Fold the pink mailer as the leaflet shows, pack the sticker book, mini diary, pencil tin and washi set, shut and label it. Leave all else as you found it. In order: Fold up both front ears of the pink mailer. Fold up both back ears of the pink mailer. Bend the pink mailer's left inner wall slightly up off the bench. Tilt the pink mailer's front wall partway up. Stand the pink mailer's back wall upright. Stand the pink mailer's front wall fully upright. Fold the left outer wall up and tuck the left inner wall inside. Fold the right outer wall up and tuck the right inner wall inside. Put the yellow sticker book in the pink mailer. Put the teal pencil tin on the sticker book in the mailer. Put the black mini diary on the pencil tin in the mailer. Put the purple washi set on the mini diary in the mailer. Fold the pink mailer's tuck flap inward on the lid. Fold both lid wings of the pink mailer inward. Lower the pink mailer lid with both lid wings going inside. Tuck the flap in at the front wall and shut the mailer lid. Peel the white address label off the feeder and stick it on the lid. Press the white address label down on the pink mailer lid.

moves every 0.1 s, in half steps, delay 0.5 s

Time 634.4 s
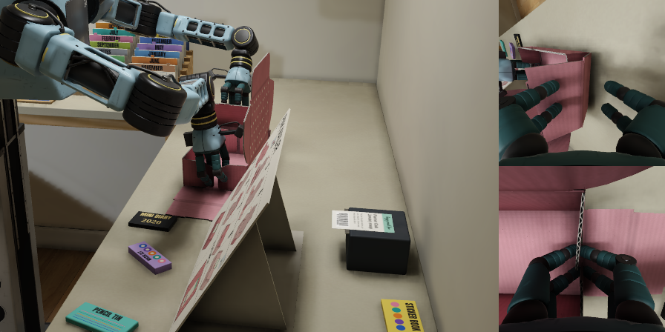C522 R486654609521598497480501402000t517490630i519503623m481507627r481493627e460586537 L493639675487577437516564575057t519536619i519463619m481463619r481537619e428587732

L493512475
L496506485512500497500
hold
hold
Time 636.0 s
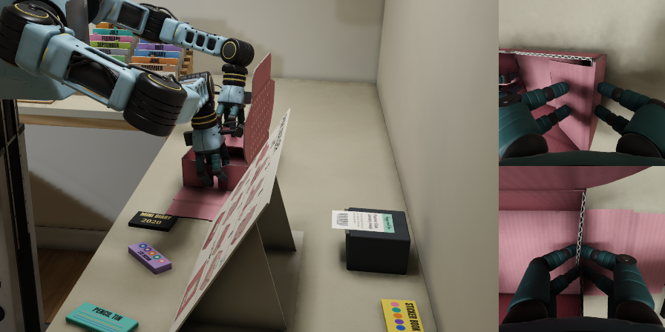C522 R486653609521598496479501402000t517490630i519503623m481507627r481493627e460586537 L491648662492594466521535591031t519525614i519478614m481478613r481524614e434588728

L499528506519500495500
Lt500498499m500502499r500498498
Lt500497497i500503497m500503497r500497496
Lt500500498i500498499m500498499r500502498
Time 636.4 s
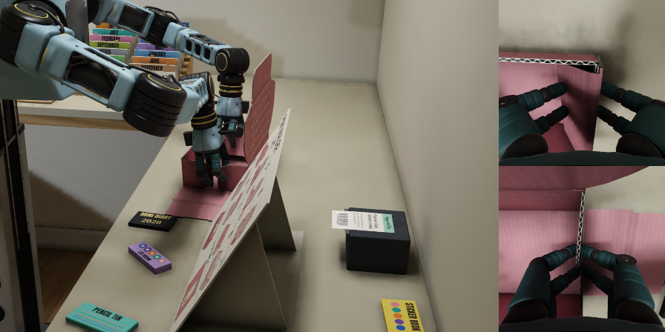C522 R486653608521598497479501402000t517490630i519503623m481507627r481493627e460586536 L491655662499600493522507597036t519528614i519475613m481475613r481526614e440590722

hold
R498500499500500500500 L498498499i500497500m500497500
Lm500498500
hold
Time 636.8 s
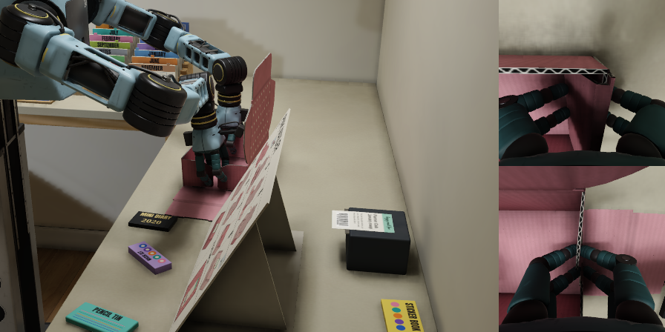C522 R486653608521598497479501402000t517490630i519503623m481507627r481493627e460586536 L491658663500600501522498598031t519525612i519477611m481477610r481523611e442591720

Li500499499
hold
hold
R499502502 L498504499497500501500i500499500
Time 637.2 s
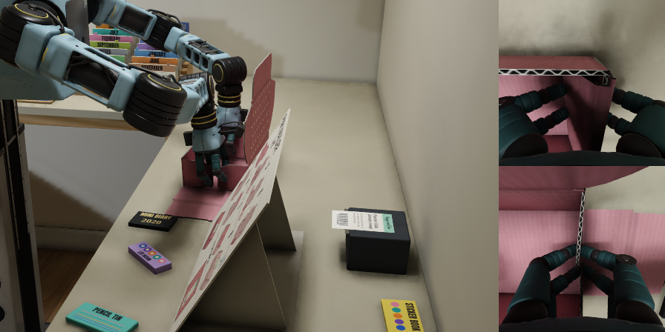C522 R486653608521598497479501402000t517490630i519503623m481507627r481493627e460586536 L491658663501600502522498598034t519525610i519475610m481475609r481525609e442592720

R499504502497500501500 L499504497
L499504497497500501500m500499501
hold
L498502499
hold
